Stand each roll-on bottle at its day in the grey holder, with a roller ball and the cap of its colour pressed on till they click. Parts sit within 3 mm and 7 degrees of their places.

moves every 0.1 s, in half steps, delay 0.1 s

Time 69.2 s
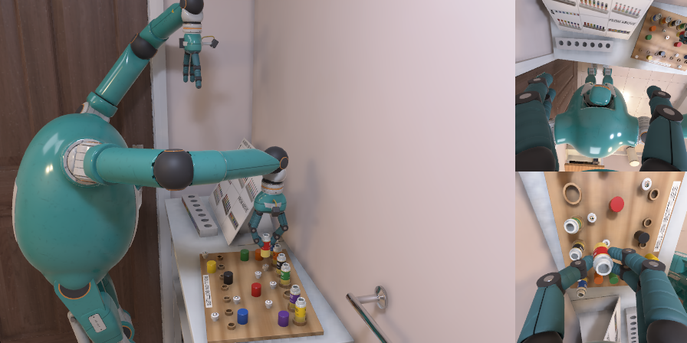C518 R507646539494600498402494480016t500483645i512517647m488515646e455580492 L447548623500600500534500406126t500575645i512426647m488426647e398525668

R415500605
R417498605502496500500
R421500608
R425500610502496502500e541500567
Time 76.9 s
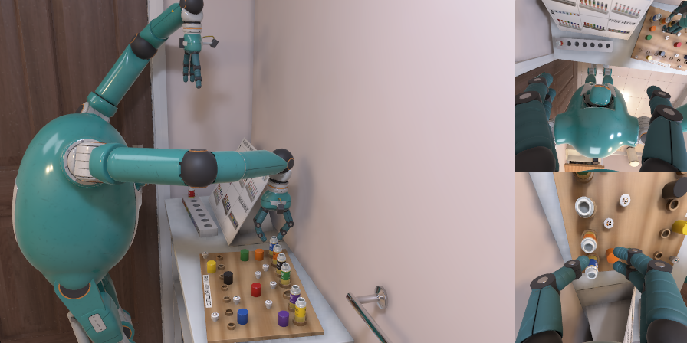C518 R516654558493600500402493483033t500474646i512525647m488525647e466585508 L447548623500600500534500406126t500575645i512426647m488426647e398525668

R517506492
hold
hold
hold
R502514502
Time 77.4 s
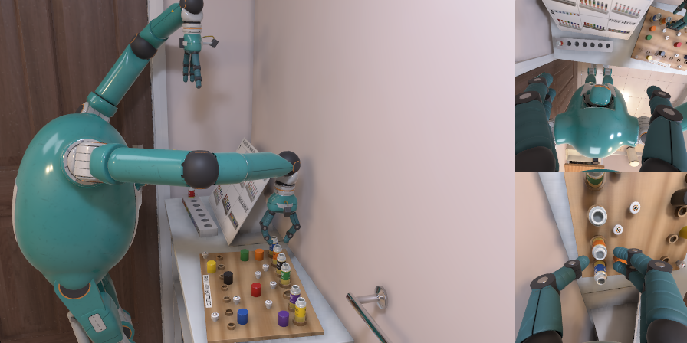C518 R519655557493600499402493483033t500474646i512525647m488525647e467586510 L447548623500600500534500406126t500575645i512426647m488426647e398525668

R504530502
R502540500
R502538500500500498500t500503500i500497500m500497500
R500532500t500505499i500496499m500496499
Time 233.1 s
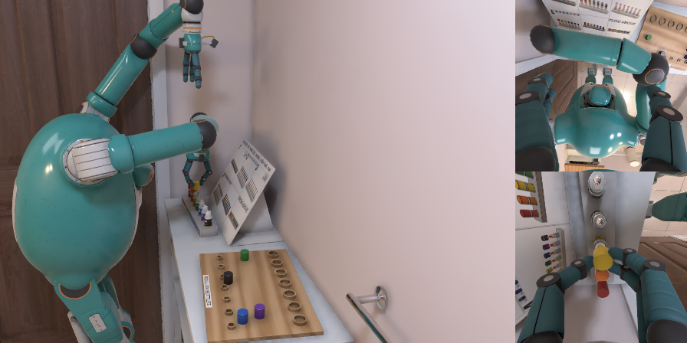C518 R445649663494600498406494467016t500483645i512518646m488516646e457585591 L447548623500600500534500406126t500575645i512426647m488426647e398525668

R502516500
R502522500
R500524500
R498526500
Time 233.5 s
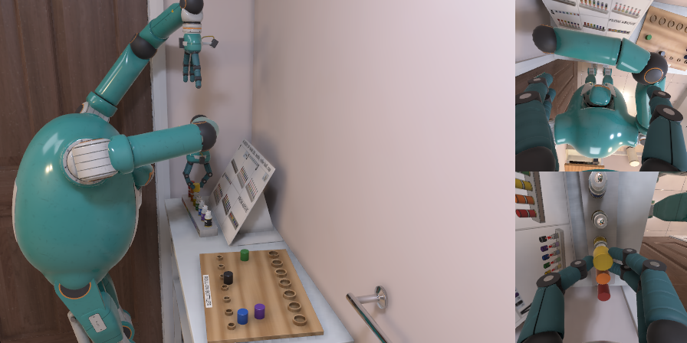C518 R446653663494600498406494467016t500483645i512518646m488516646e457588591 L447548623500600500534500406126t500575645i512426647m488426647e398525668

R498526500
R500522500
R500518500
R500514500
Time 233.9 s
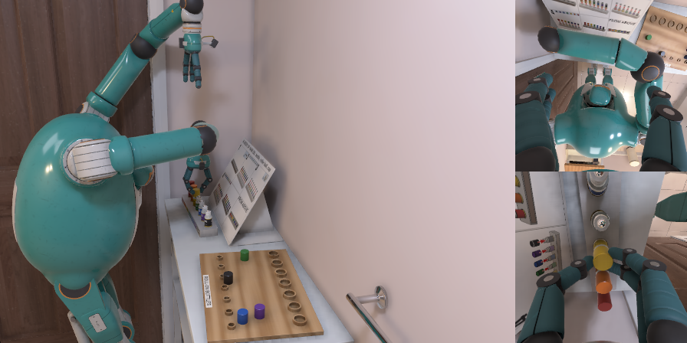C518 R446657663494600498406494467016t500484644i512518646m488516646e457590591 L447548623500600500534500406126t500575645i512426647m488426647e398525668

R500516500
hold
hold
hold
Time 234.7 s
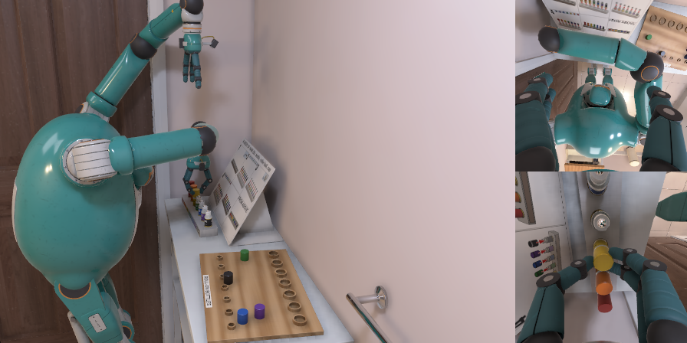C518 R446658663494600498406494467018t500483645i512518646m488516646e457590591 L447548623500600500534500406126t500575645i512426647m488426647e398525668

R502500500t500498500i500503500m500503500
Rt500497500i500504500m500504500
R500496498t500494500i500505500m500506500
R500482496t500494500i500505500m500506500
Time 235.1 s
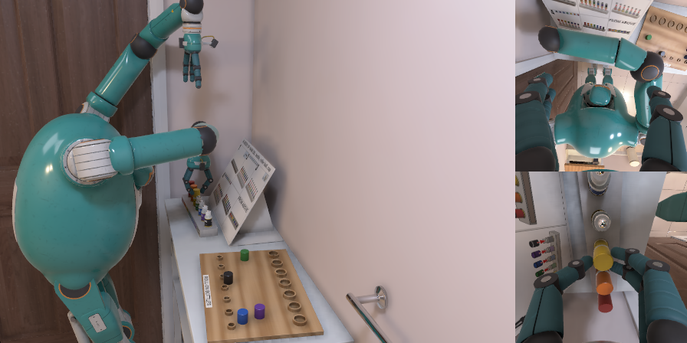C518 R446658663494600498406494467024t500480645i512522646m488520646e457590591 L447548623500600500534500406126t500575645i512426647m488426647e398525668

R503468488i500502500
R519468456
R533476421t500499501
R544488396
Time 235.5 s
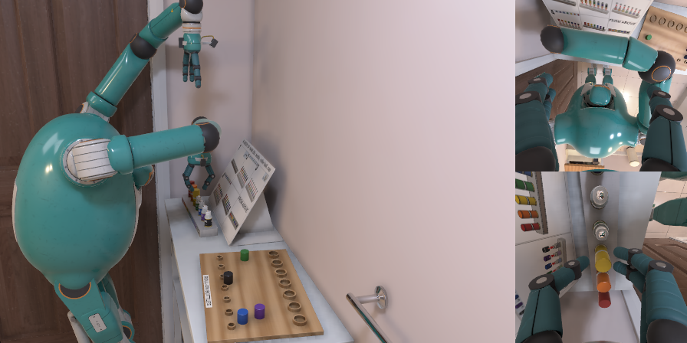C518 R450651654495600498406494467034t500474645i512525646m488525646e463585582 L446548623501600500534500406126t500575645i512426647m488426647e398525668

R547496387
R548500383
R548500385
R548500385
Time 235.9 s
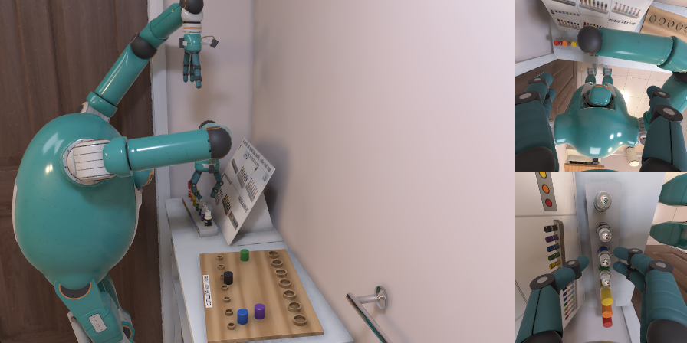C518 R458651632494600499406494467034t500474646i512525646m488525646e470584563 L447548623500600500534500406126t500575645i512426647m488426647e398525668

R550502383
R550502383e501488385
R548500385
R547498387
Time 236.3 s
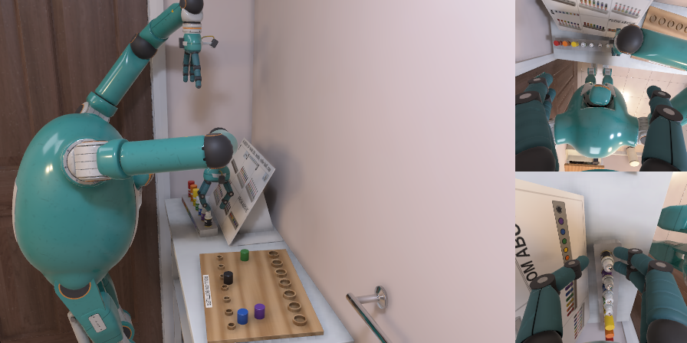C518 R469651607494600498406494467034t500474646i512525646m488525646e473583538 L447548623500600500534500406126t500575645i512426647m488426647e398525668

R549498387
R551502385
R557504390
R568506401
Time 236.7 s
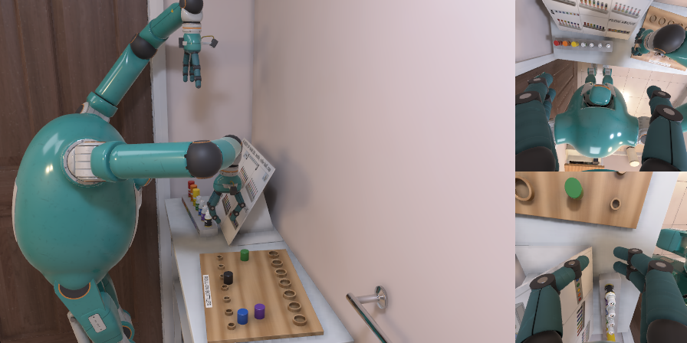C518 R481651579494600498406494467034t500474646i512525646m488525646e466581509 L447548623500600500534500406126t500575645i512426647m488426647e398525668

R574514416
R561534441
R540550464e497516490
R520548484e500514498
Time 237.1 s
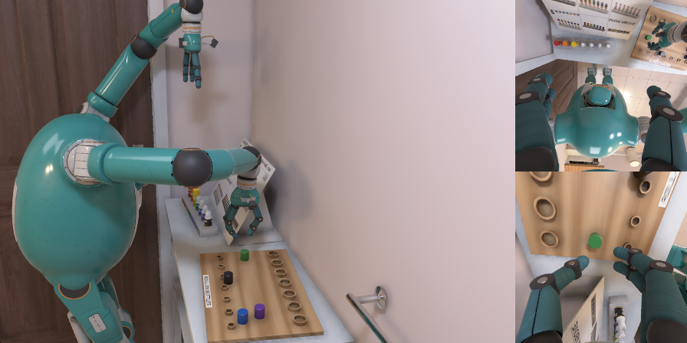C518 R493656566494600498406493467034t500474646i512525646m488525646e463583503 L447548623500600500534500406126t500575645i512426647m488426647e398525668

R507534495e502510500
R500516500
hold
hold
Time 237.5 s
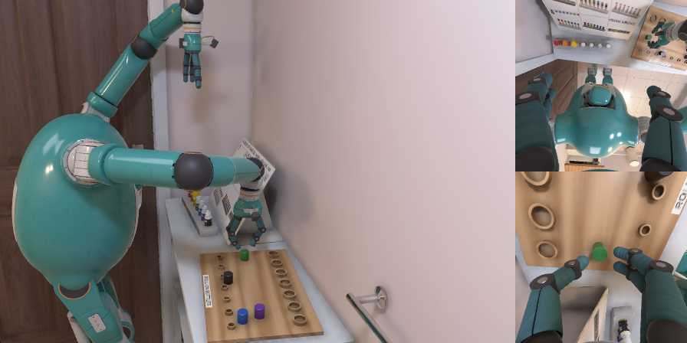C518 R494662564494600497406493467034t500474646i512525646m488525646e463585503 L447548623500600500534500406126t500575645i512426647m488426647e398525668

hold
R502512502502500500500
R503524506
R504532504
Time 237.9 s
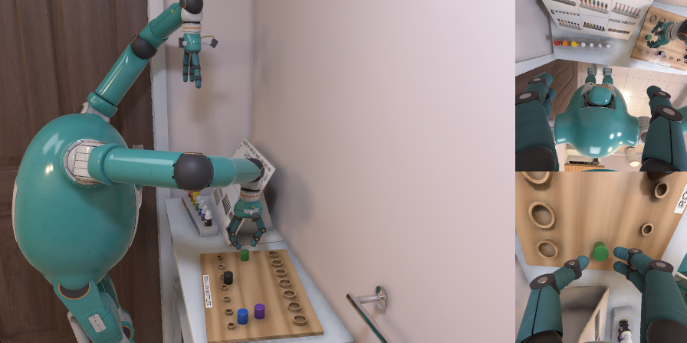C518 R495664565494600498406494467034t500474646i512525646m488525646e463586503 L447548623500600500534500406126t500575645i512426647m488426647e398525668

R502530502t500503500i500497500m500497501
R500524502t500506498i500496499m500497499
R500518502t500502500i500498500m500498500
R500510500t500506498i500496499m500496499
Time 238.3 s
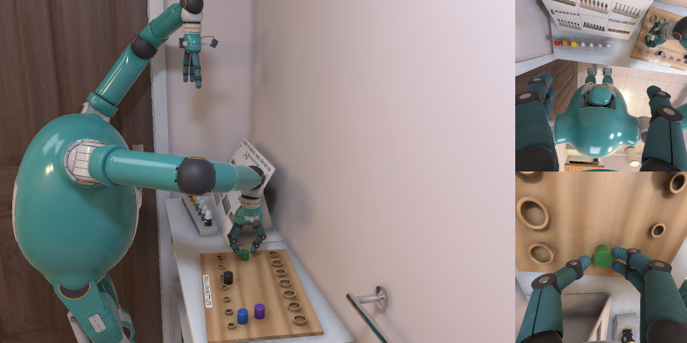C518 R495670565494600498406494467027t500478645i512522646m488522646e465589504 L447548623500600500534500406126t500575645i512426647m488426647e398525668

Rt500512496i500491498m500491498
Rt500498501i500500501m500500501
Rt500496502i500502501
Rt500505499i500495499m500496499
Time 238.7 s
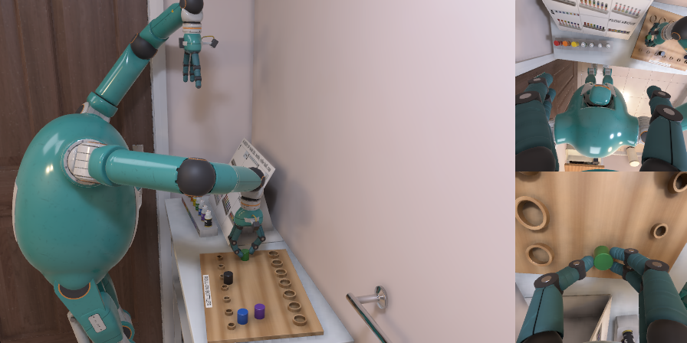C518 R495670565494600498406494467024t500479645i512521646m488520646e465589504 L447548623500600500534500406126t500575645i512426647m488426647e398525668

Rt500516494i500487496m500488496
Rt500522490i500482493m500482493
Ri500484494
Ri500483494
Rm500485495
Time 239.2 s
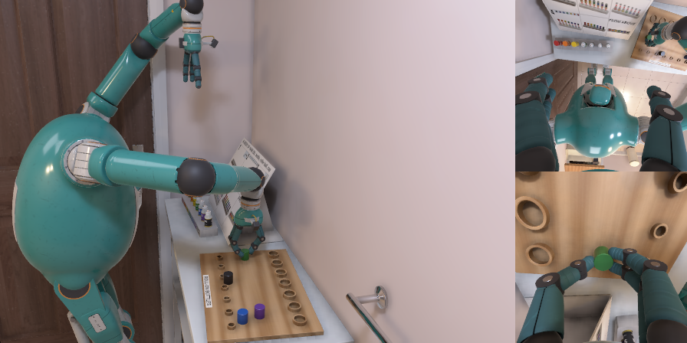C518 R495670565494600498406494467017t500484644i512518646m488517645e465589504 L447548623500600500534500406126t500575645i512426647m488426647e398525668

Ri500484494
hold
hold
R500480500
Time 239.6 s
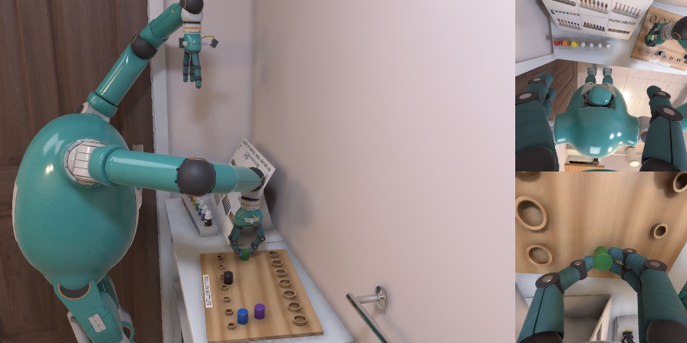C518 R495670565494600498406494467017t500484644i512517646m488517646e465589504 L447548623500600500534500406126t500575645i512426647m488426647e398525668

R498454500
R491418507
R478398516
R456414533
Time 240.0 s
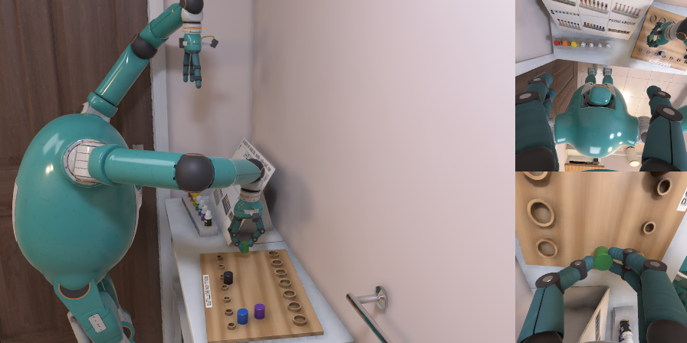C518 R494657566494600499406494467017t500484644i512517646m488517646e463583503 L447548623500600500534500406126t500575645i512426647m488426647e398525668

R435448555
R428478582498500502500e524486553
R432492605e535492581
R438498618
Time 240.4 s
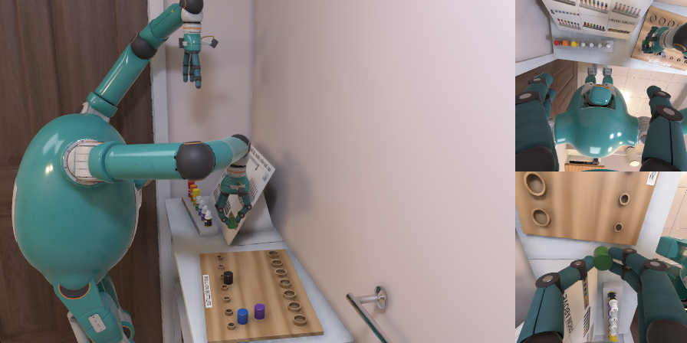C518 R482648577494600498406494467017t500484644i512517646m488517646e465579508 L447548623500600500534500406126t500575645i512426647m488426647e398525668

R444502622
R448500623
R448500623
R448500623
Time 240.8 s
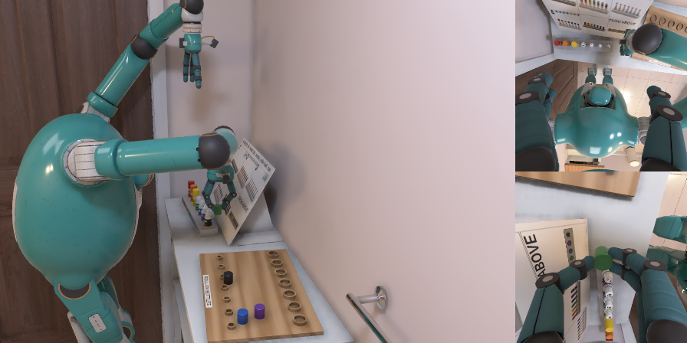C518 R469647607494600498406493467017t500484644i512517646m488517646e473581538 L447548623500600500534500406126t500575645i512426647m488426647e398525668

R448500623
R448500623
R448500621e472498624
R455502608
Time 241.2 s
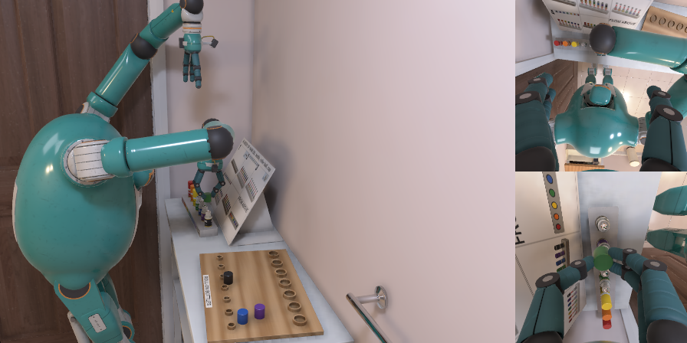C518 R457647634493600498406493467017t500484644i512517646m488517646e470582566 L447548623500600500534500406126t500575645i512426647m488426647e398525668

R464504588
R475512560
R486512533
R494508513
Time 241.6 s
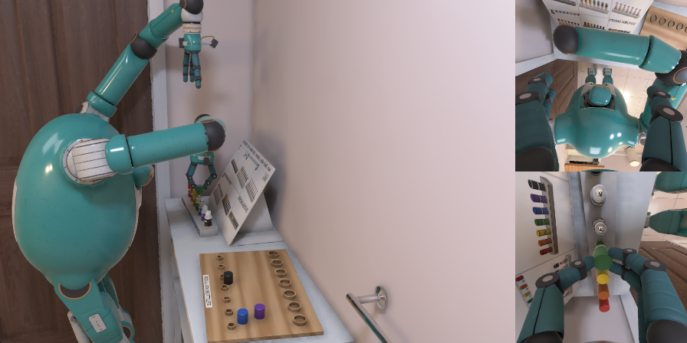C518 R451649650494600498406493467017t500484644i512517646m488517646e465583578 L447548623500600500534500406126t500575645i512426647m488426647e398525668

hold
hold
hold
R500508500
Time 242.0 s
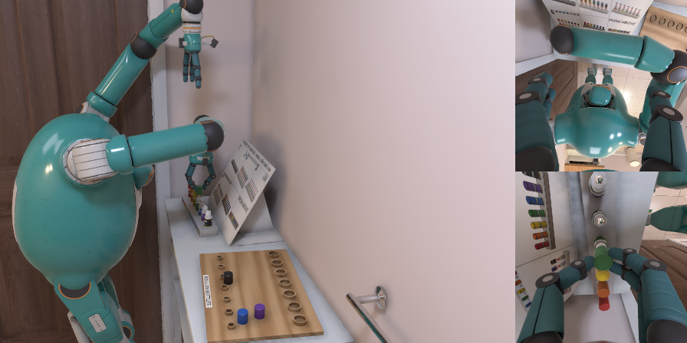C518 R450650652494600498406494467017t500484644i512517646m488517646e464583580 L447548623500600500534500406126t500575645i512426647m488426647e398525668

R500516500
R500522500
R500522500
R500524500
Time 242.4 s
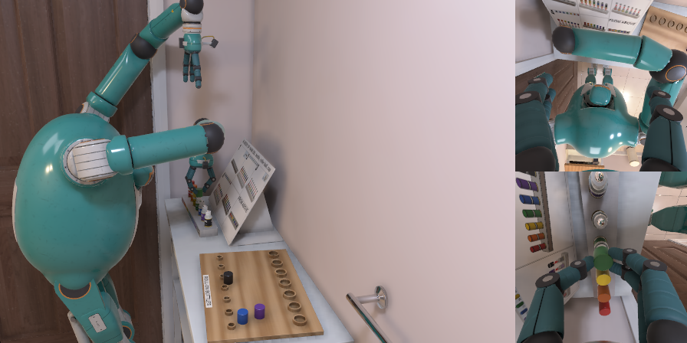C518 R450653652494600498406494467017t500484644i512517646m488517646e464585580 L447548623500600500534500406126t500575645i512426647m488426647e398525668

R500526500
R500524500
R500518500
R500516500
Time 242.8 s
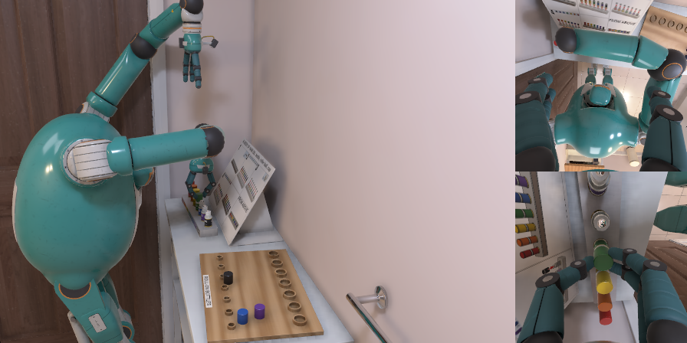C518 R450657652494600498406494467016t500484644i512517646m488517646e464588580 L447548623500600500534500406126t500575645i512426647m488426647e398525668

R500516500
hold
hold
Rt500518493i500483494m500484494
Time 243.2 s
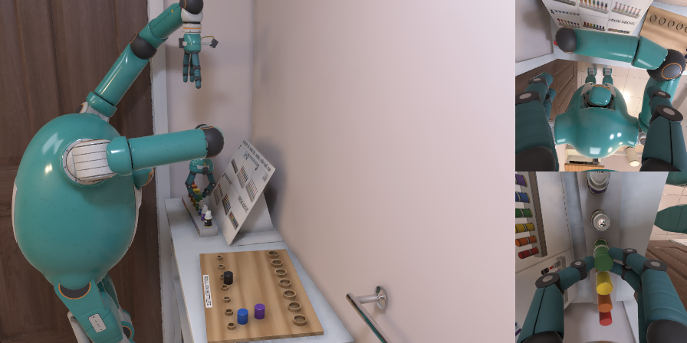C518 R450658652494600499406493467016t500484643i512518645m488517645e464588580 L447548623500600500534500406126t500575645i512426647m488426647e398525668

hold
Rt500514495i500487496m500488496
R500510498t500505498i500496499m500496499
R500504498t500500499i500501500m500501500
R500502500t500498500i500502500m500502500
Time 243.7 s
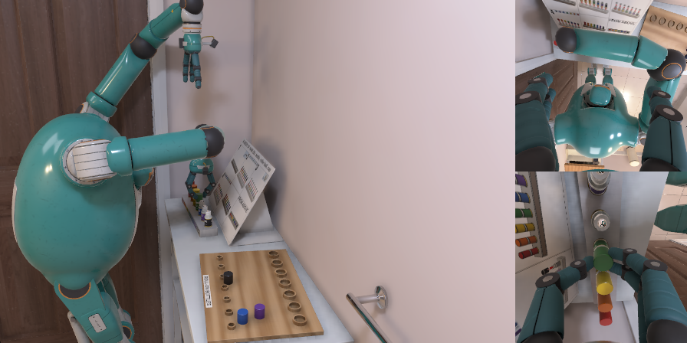C518 R450658652494600499406493467018t500483644i512518646m488518646e464588580 L447548623500600500534500406126t500575645i512426647m488426647e398525668

R500500500t500497500i500503500m500503500
R500496500t500497500i500503500m500503500
R500492498
R502482496t500498500m500502500
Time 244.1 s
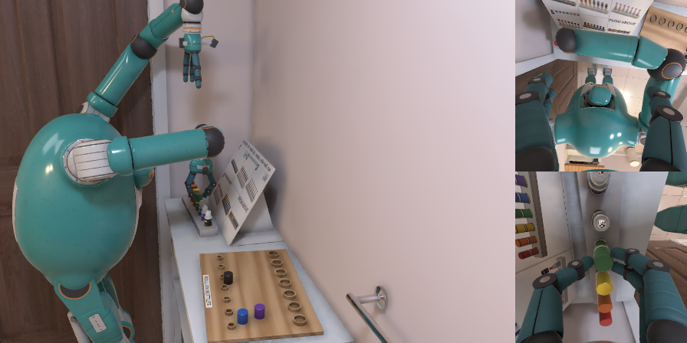C518 R450658652494600498406494467024t500480644i512521646m488521646e464588580 L447548623500600500534500406126t500575645i512426647m488426647e398525668

R504470486t500497501i500502500m500502500
R513470453500502500500t500496502m500502501
R524478416500504500500i500502501m500502501
R531490391500506500500t500497501
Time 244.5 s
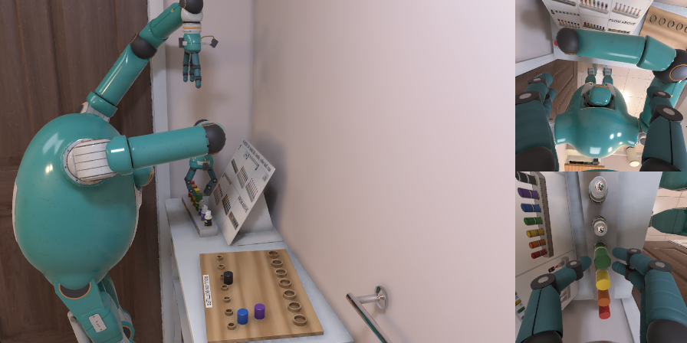C518 R451652647494600498406494468029t500477645i512523646m488523646e466584576 L446548623500600500534500406126t500575645i512426647m488426647e398525668

R534496379500506500500m500501500
R535500375498508502500
R534500377498508502500
R534500377498510502500
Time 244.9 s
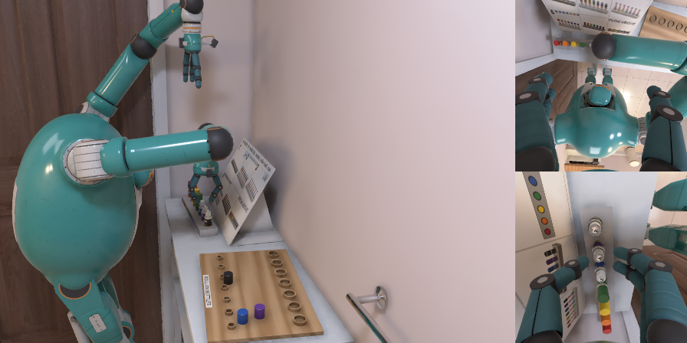C518 R458651622494600499404494472033t500474645i512525647m488525647e473582550 L447548623500600500534500406126t500575645i512426647m488426647e398525668

R534500377498510500500
R534502377498510500500
R534500379500510502500
R534500379500510502500e455486382
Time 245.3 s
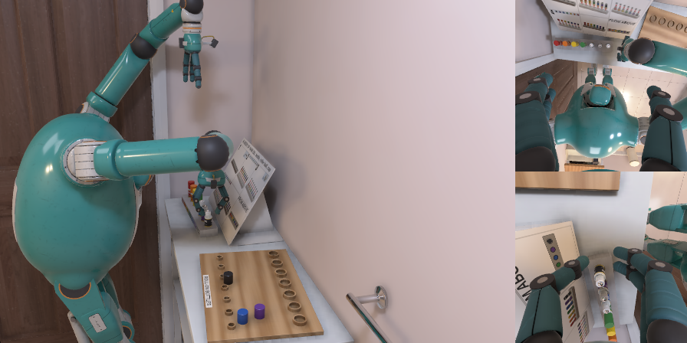C518 R465651596495600499402494479034t500474645i512525647m488525646e470581523 L447548623500600500534500406126t500575645i512426647m488426647e398525668

R536502379498510500500e448484393
R536502379498512500500e439486398
R534500377498512500500
R534500377500510500500
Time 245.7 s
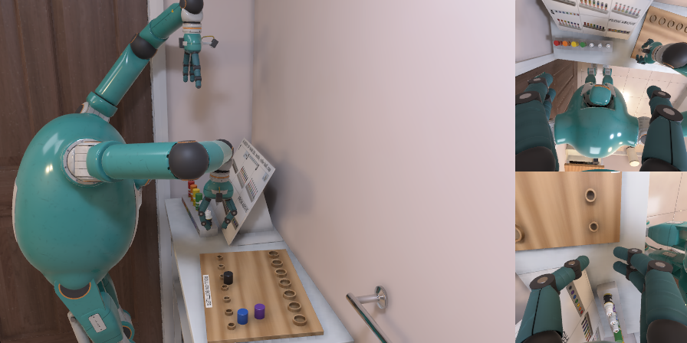C518 R473651569494600500401494487034t500474645i512525647m488525646e459578499 L447548623500600500534500406126t500575645i512426647m488426647e398525668

R536502379500510500500
R536500379498512500500
R536500379498512500500
R536500379500510500500
